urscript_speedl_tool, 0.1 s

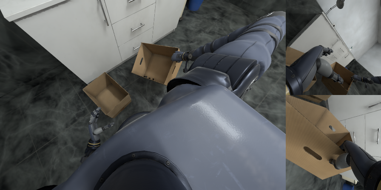R 283 665 573, 27 86 44, -93 10 36, 0, tips 15 36 124, 21 49 125, 5 49 123, -13 48 122, -27 50 109. L -212 545 80, 70 -7 71, 70 24 -67, 96, tips 15 12 123, 21 -106 124, 4 -106 125, -13 -107 122, -28 -104 102. Camera 1096, 0 93 36, 100 0 0

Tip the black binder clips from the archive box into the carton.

speedl(in_tool([-0.087, 0.068, -0.032, -0.11, -0.38, -0.59]), a=5) # right
rq_move(255) # right
set_thumb([0.000, 0.000, 0.000]) # right
set_index([0.000, 0.000, 0.000]) # right
set_middle([0.000, 0.000, 0.000]) # right
set_ring([0.000, 0.000, 0.000]) # right
set_little([0.000, 0.000, 0.000]) # right
speedl(in_tool([0.000, 0.000, 0.000, 0.00, 0.00, 0.00]), a=5) # left
rq_move(0) # left
set_thumb([0.000, 0.000, 0.000]) # left
set_index([0.000, 0.000, 0.000]) # left
set_middle([0.000, 0.000, 0.000]) # left
set_ring([0.000, 0.000, 0.000]) # left
set_little([0.000, 0.000, 0.000]) # left
